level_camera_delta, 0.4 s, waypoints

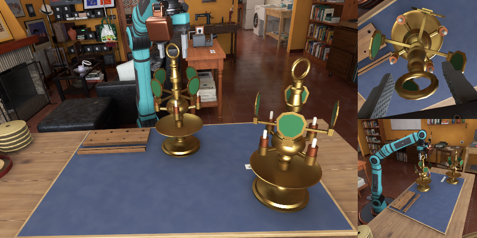R -32 177 784, 0 100 0, 95 0 -32, 68. Base. Camera 1405, -4 47 88, 100 8 0

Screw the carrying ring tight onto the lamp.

R499500499500379500450 B500500500
